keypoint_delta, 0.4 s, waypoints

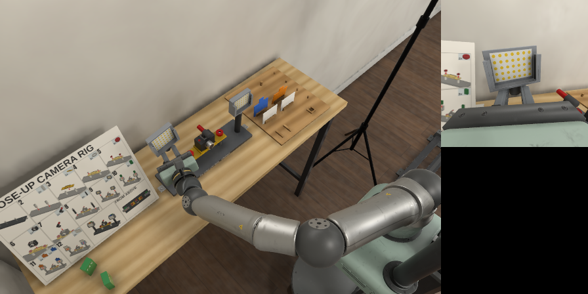R -164 868 617, -46 7 89, 87 -17 46, 22. Base. Camera 1060, 1 82 58, 100 -1 0

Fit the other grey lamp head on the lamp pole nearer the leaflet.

R497536482505477504486491495 B500500500
